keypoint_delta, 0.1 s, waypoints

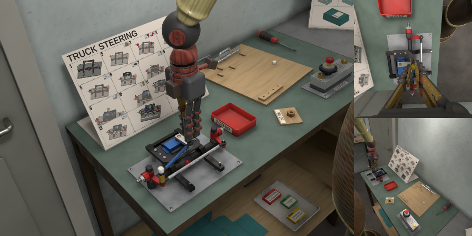R -12 611 740, 1 100 0, 63 -1 -78, 11. Base. Camera 1621, -4 61 79, 100 7 0

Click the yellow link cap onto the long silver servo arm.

R500507500506501492492501510 B501500500
